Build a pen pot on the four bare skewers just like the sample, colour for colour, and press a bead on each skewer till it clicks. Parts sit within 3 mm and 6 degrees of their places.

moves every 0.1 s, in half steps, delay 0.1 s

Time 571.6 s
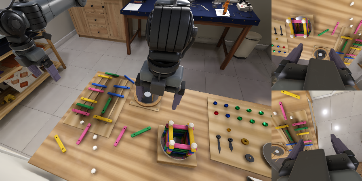C550 R400590348500600500405500531094e421537436 L511580306500600500405500531094e536533393

hold
B500499502
B501496509
B502493518
B504489527
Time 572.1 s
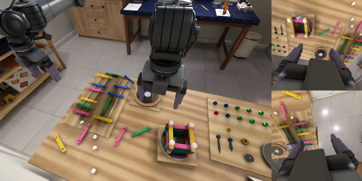C550 R401590347500600500404500529094e421537435 L513580307500600500404500529094e536533394

B505485536
B506482544
B507479551
B508476557
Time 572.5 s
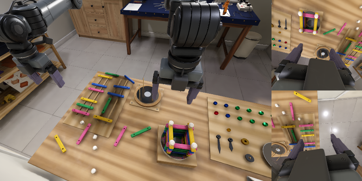C550 R409590336500600500402500517094e418537428 L525580310500600500402500517094e537533398

B509474563
B509472568
B510471572
B511469576
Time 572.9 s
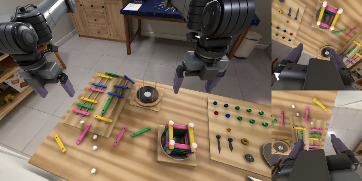C550 R425590321500600500400500497094e415537413 L543580319500600500400500497094e537533408

B512468578
B512468579
B512468579
B511468579
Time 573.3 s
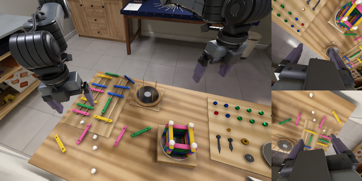C550 R447590308500600500404500473094e416537395 L563580334500600500404500473094e536533419

B511469577
B511470574
B510471570
B509473565
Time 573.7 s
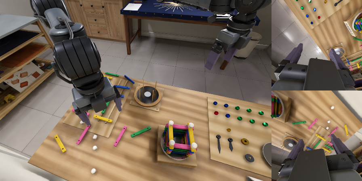C550 R472590300500600500413500451094e421537378 L578580353500600500413500451094e531533429

B509476559
B508478554
B506481547
B505484539
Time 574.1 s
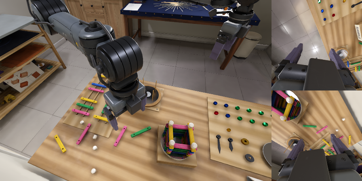C550 R491589299500600500423500436094e427537365 L586580370500600500423500436094e526533436

B504488530
B503491522
B501494513
hold
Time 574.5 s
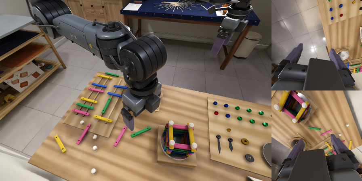C550 R500589299500600500429500430094e432537359 L589580378500600500429500430094e523533440

hold
hold
hold
hold
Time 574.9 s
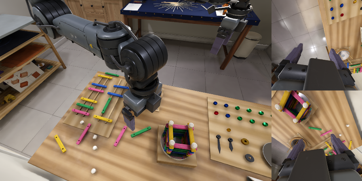C550 R500589299500600500429500430094e432537359 L589580378500600500429500430094e523533440

R504502509500492500460
R510504522500482500460
R520510546500464500460
R528514565500448500500
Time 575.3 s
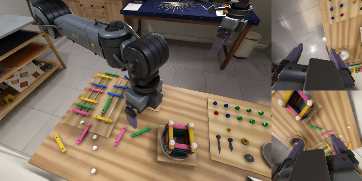C550 R502590303500600500436500423094e432537360 L589580378500600500429500430094e523533440

R530516575500440500500
R532516576500438500460
R534516576500438500460
R531516570502444499468
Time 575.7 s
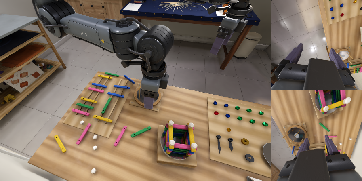C550 R509594319500600499478499402053e431540366 L589580378500600500429500430094e523533440

R521512550502460499500
R512506530500476500500
R505502513500488500500
hold
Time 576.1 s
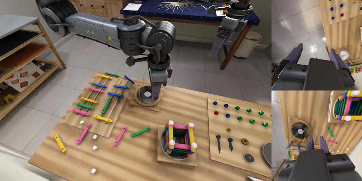C550 R513596329500600500505500400023e432540369 L589580378500600500429500430094e523533440

hold
hold
R499504498 L500504500
R500516500e500518500 L500518500e500518500
R500530500e500532500 L500530500e500532500
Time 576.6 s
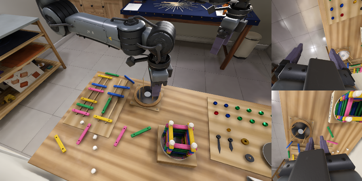C550 R513596329500600500506500400023e432540369 L589580378500600500429500430094e523533440

R498532501e500536500 L498532501e500536500
R500520500e500522500 L500520500e500522500
hold
hold
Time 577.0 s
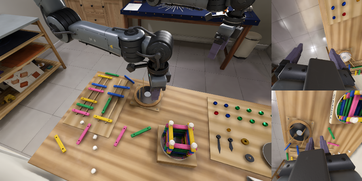C550 R513602329500600500506500400023e432546369 L588587378500600500429500430094e523540440

hold
hold
R486500508500504500500 L500500500
R470504518500508500500
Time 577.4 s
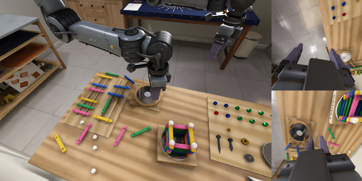C550 R513602330500600500505500400023e432546369 L589587378500600500429500430094e523540440

R443524534500512500500
R423540547500516500500
R411550554500520500500
R409554555500520500500
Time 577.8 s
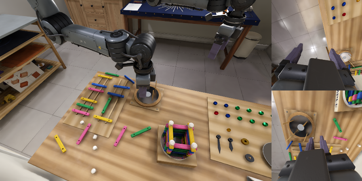C550 R499608338500600500495500400023e421552376 L589587378500600500429500430094e523540440

R409554555500520500500
R409550555500522500500
R411546554501520502500
R414540552501518502500
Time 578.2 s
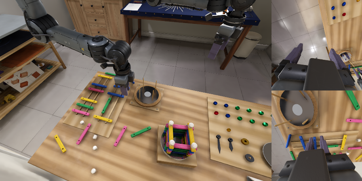C550 R479620350500600500479500402023e399555386 L589587378500600500429500430094e523540440

R435528538500514500500
R459514525502510499500
R482504511
hold
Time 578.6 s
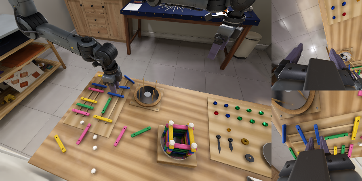C550 R466625358500600500469500405023e385553392 L588587378500600500429500430094e523540440

hold
R497512497
R495522495498500499500
R497528497
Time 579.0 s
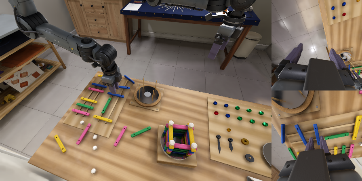C550 R466626357500600500469500405023e384553393 L589587378500600500429500430094e523540440

R498534499
R500532500
R500526500
R500516500
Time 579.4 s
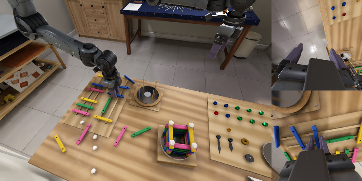C550 R465633357501600499469500405023e384553391 L589587378500600500429500430094e523540440

hold
hold
R500500500500500500487
hold
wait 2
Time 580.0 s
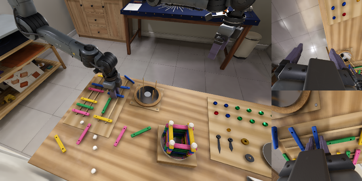C550 R465635357501600499469500405023e385553391 L589587378500600500429500430094e523540440

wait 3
R500500500500500500497
R500500500500500500497
R500500500500500500497
R500500500500500500497
R500500500500500500497
R500500500500500500506
hold
hold
R508478498
R521452494
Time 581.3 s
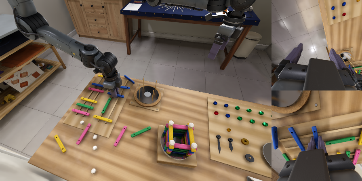C550 R465635357501600499469499405013e385553391 L589587378500600500429500430094e523540440

R541422491
R563402488
R586406481
R604424477502500501500
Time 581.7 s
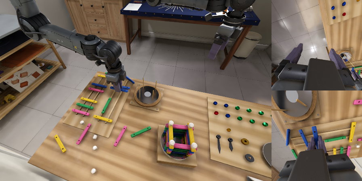C550 R474619355501600499469499405013e390554390 L588587378500600500429500430094e523540440

R618456475
R620486475
R592506480
R557516487
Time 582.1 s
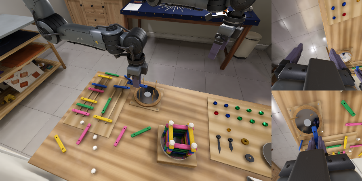C550 R499608350500600500469500405013e414553381 L589586378500600500429500430094e523540440

R526514495
hold
hold
hold
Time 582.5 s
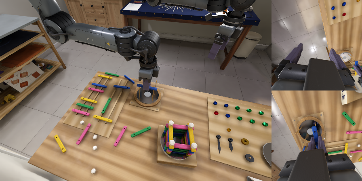C550 R507610348500600500469500405013e421552379 L589587378500600500429500430094e523540440

hold
R500504500
R500508500
R500514500
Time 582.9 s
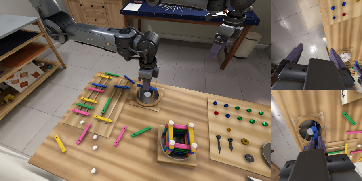C550 R507611348500600500469500405013e421552379 L589587378500600500429500430094e523540440

R500520500
R498532501
R498544499
R499558498
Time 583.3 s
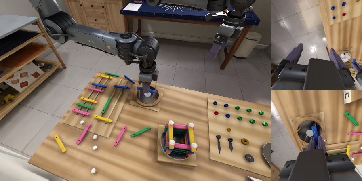C550 R506617348500600500469500405013e421551378 L589587378500600500429500430094e523540440

R502566499
R500560500
R500546500
R501526502
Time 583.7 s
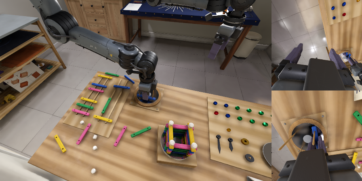C550 R506630348500600500469500405013e424551377 L589587378500600500429500430094e523540440

hold
R500500500
hold
R500500500500500500510
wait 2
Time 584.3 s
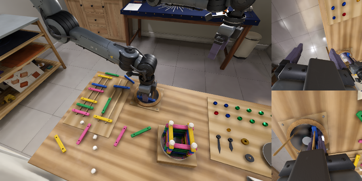C550 R506632348500600500469500405013e425550377 L589587378500600500429500430094e523540440

hold
hold
hold
R500496500
R500480500
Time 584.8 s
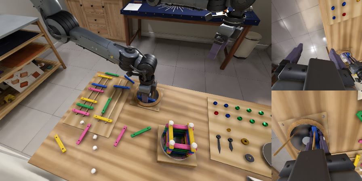C550 R506632348500600500469500405023e425550377 L589587378500600500429500430094e523540440

R500460500
R500430500
R498408501
R489416505
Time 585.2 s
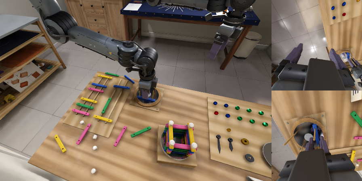C550 R507623348501600500469500405023e422551378 L589587378500600500429500430094e523540440

R475440515501498502500
R446470537501494502500
R418494557500492500500
R405524564500492500500
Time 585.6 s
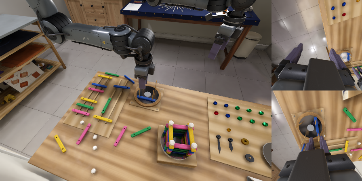C550 R501609352501600500471500404023e414553382 L589586378500600500429500430094e523540440

R407548562501492502500
R418562557501492502500
R426566550500494500500
R447554535500496500500
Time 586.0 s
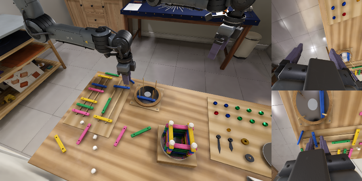C550 R481618366500600500477500403023e393554388 L589587378500600500429500430094e523540440

R468536521500498500500
R488518509
hold
hold
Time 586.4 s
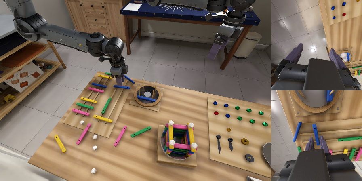C550 R473626371500600499479500402023e385553388 L589587378500600500429500430094e523540440

hold
R500516500
R500532500
R500536500
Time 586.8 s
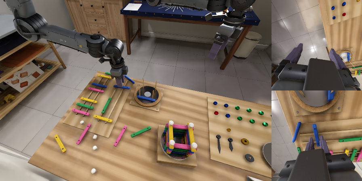C550 R472629371500600500479500402023e385553388 L589587378500600500429500430094e523540440

R500532500
R500520500
hold
hold
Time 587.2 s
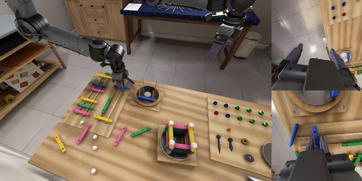C550 R472635371500600500479500402023e387554388 L589587378500600500429500430094e523540440

R499500498500498500487
R499500498
hold
hold
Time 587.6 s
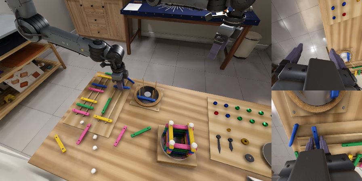C550 R472635371500600500480500402022e387554388 L589587378500600500429500430094e523540440

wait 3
R500500500500500500497
R500500500500500500497
R500500500500500500497
R500500500500500500497
R500500500501500502497
R500500500500500500506
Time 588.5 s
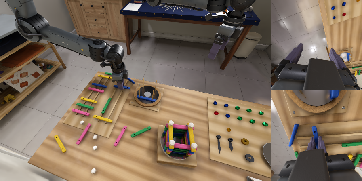C550 R472635371500600500480500402013e387554388 L589587378500600500429500430094e523540440

hold
hold
hold
hold
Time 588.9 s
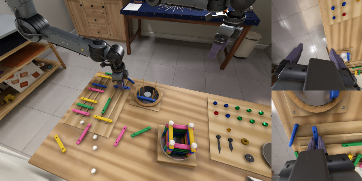C550 R472635371500600500480500402013e387554388 L589587378500600500429500430094e523540440

R504478501
R512452499501502502500
R533424493501504502500
R559404489500504500500
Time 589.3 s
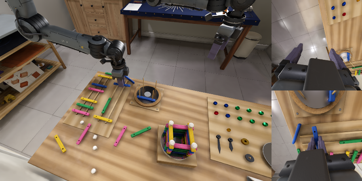C550 R474627371500600500479500402013e387554388 L588587378500600500429500430094e523540440

R583406486500506500500
R601422484500508500500
R615456480500508500500
R619486479500510500500
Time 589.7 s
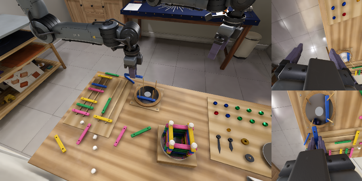C550 R494609368500600500474500404013e402555386 L589587378500600500429500430094e523540440

R593506484500508500500
R557514489
R524512496
hold
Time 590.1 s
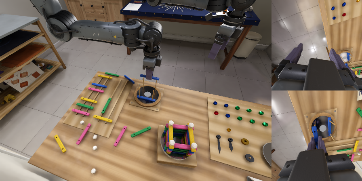C550 R512610364499600500470500405013e422551382 L589586378500600500429500430094e523540440

R500502500500502500500
hold
hold
hold
R498504501
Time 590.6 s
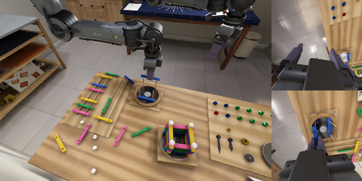C550 R512610364499600500469500405013e423551382 L589587378500600500429500430094e523540440

R498508499
R498514499
R500522500
R500532500
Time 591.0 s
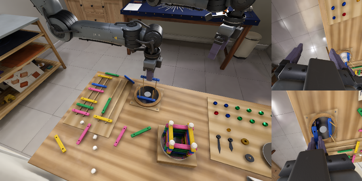C550 R512612364499600500469500405013e423551382 L589587378500600500429500430094e523540440

R500542500
R500558500
R500568500499500498500
R500560500
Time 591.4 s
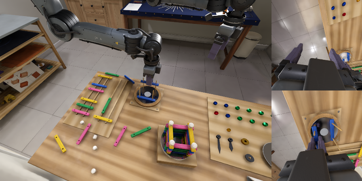C550 R512622364499600500469500405013e425551381 L589587378500600500429500430094e523540440

R500546500
R501524502
R501506502
R500500500
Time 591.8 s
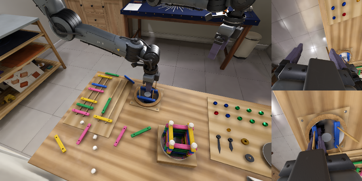C550 R512632364500600500469500405013e427550381 L589587378500600500429500430094e523540440

hold
R500500500500500500510
hold
hold
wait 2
